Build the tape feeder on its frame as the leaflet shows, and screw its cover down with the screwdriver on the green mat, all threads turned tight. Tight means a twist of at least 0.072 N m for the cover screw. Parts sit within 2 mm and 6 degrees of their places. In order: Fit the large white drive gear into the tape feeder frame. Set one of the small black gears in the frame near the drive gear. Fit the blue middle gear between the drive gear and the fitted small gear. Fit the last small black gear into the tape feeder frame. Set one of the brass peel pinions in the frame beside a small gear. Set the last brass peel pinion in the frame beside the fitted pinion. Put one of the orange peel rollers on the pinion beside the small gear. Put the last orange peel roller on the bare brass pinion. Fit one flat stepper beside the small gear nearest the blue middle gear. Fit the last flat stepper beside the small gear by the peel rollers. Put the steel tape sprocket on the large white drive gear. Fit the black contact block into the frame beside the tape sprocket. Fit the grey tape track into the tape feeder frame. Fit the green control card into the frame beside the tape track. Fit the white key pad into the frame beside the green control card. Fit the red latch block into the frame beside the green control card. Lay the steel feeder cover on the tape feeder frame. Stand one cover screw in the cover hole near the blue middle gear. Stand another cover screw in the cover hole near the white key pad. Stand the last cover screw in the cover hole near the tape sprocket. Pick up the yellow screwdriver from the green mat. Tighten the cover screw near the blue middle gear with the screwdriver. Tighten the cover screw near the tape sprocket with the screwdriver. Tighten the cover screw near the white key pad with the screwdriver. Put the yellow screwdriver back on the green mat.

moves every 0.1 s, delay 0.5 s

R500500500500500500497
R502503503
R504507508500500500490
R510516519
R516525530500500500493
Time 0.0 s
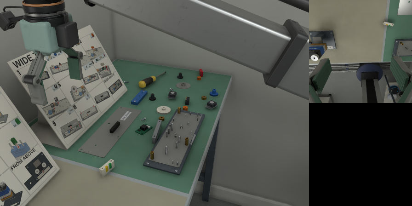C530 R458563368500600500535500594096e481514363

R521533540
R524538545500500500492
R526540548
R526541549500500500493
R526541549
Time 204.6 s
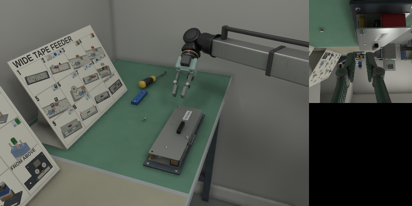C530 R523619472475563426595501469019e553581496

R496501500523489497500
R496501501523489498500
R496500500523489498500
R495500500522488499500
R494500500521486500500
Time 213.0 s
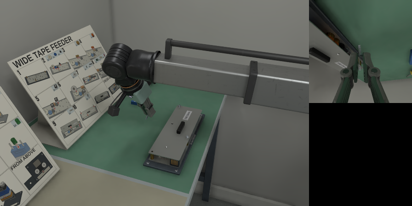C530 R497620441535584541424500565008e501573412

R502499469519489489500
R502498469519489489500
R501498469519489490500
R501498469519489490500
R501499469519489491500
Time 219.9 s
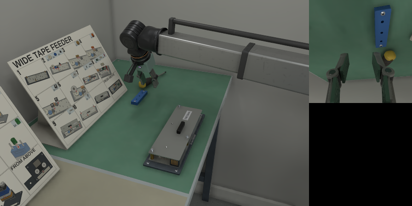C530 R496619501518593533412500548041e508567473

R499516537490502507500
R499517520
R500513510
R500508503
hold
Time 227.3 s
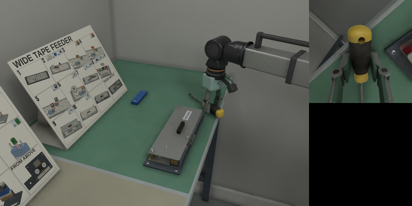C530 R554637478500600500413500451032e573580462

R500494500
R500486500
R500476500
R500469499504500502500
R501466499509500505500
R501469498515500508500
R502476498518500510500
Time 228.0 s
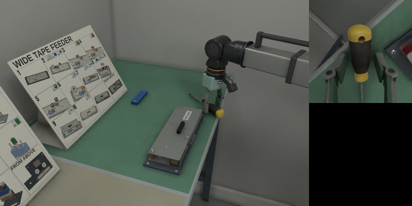C530 R554636478500600500413500451048e573579462

R501484498520500511500
R501489498521500512500
R501492498522500512500
R501493498522500512500
R502495498522500512500
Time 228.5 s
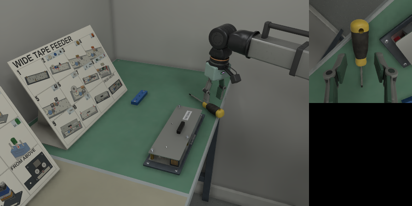C530 R555624478494599510413500451048e578569454

R501496497522500512500
R501497497521500512500
R502498497521500512500
R502498497521500512500
R502499497522500512500
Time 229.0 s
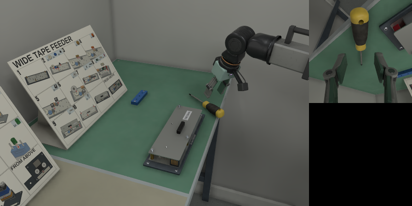C530 R555620477480591536412500452048e586570441

R501498497522499512500
R501499497522499512500
R501500496521499512500
R502502496520500511500
R502503496519500510500
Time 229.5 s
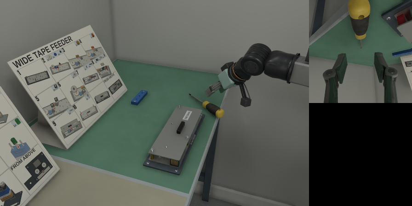C530 R556619476466572561412500452048e595578427

R501504496518500510500
R501505496517500509500
R501506497516499509500
R501510497515500509500
R501515497514500508500
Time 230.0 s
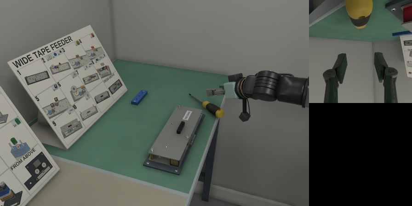C530 R557619475456544579412500452048e602591417

R500516497511500507500
R499514498507499504500
R499510499
hold
hold
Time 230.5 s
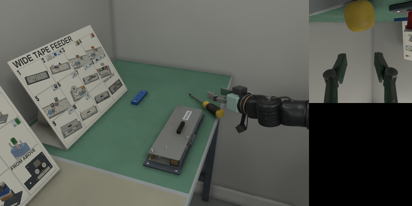C530 R557622474452516587412500452048e605608412

hold
hold
R500502500
R500504500
R500509500500501500500
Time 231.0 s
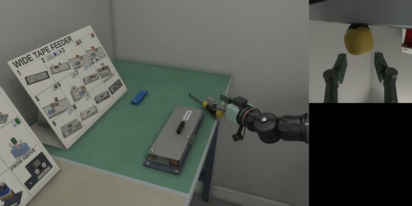C530 R557626473451506587413500451048e605614411

R500513500
R500516500
R500517500501501500500
R500516500
R500514500
R500513500
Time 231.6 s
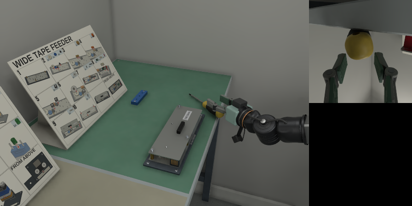C530 R557628473452506587413500451048e605615411

R500511500
R500509500
R500506500
R500504500
hold
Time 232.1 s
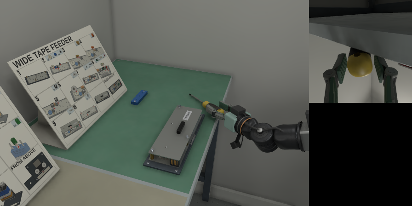C530 R557635473452505588412500452048e604621411

hold
R500500500499500500460
R500500500499500500460
R500500500500500500460
R500500500500500500463
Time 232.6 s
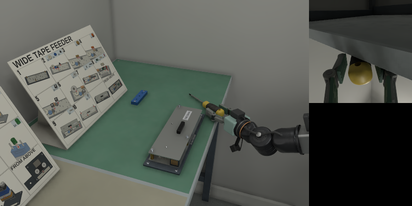C530 R557638473452505588412500452048e604624411

hold
hold
hold
hold
hold
hold
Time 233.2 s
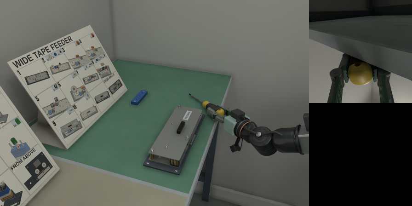C530 R557638473452506588412500452033e604624411

R500496500
R500490500
R500479500
R500470500
R500463499497500499500
R500460498493500496500
R500462497490499494500
R499465496488499493500
R498469496487498493500
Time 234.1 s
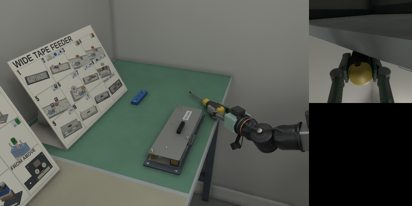C530 R557634473452506588412500452032e604621411

R497470497486499493500
R496471499485498492500
R495471500484498491500
R493470501482498490500
R492469502480498489500
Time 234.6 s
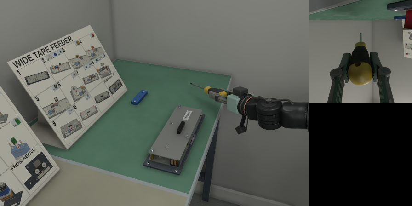C530 R557619472453520586412500452032e605604411

R490469504479497488500
R489469505478497487500
R487471507478497487500
R486473509478497487500
R485475511479497488500
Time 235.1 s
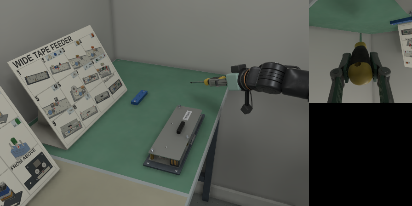C530 R556607472456545578413500451032e602583414

R485477512479498488500
R484479513479498487500
R483481515479498487500
R482483516479498486500
R481486516479498486500
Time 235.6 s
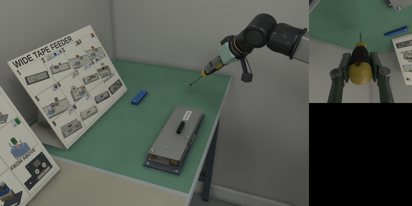C530 R551595475465573558415500448032e592560426

R480488514479498486500
R479490510479497486500
R477493498480495487500
R477496484482494488500
R480498464488492491500
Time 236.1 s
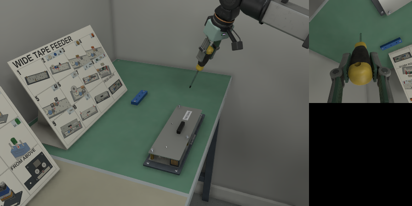C530 R544587481479592532416500446032e577542446

R484499446493491495500
R488499434497490498500
R490499430499490500500
R491500429500490500500
R491500429500490500500
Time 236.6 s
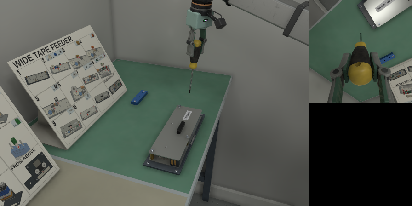C530 R534584479498600503420500440032e555533463

R491500429500489500500
R490500431499489500500
R491502437499490500500
R492505446499492500500
R495506464
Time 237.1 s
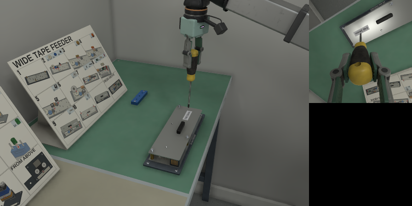C530 R530583454499600501428500430032e551533444

R498506481
R499504494
hold
R500501500
hold
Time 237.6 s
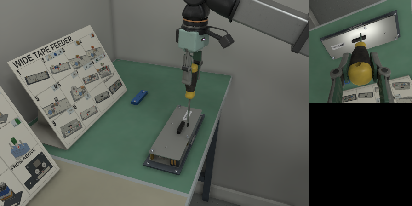C530 R527584428500600500439500421032e549534421

hold
R501505500500502500500
R501509500500504500500
R501511500500504500500
R499509500500506499500
R499506500500523499500
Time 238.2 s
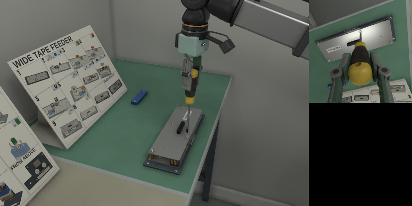C530 R526586425500600500440499420032e549536417

R500504499500543500500
R500504499501558500500
R500504499501565500500
R500504500500568500500
R500504500500569500500
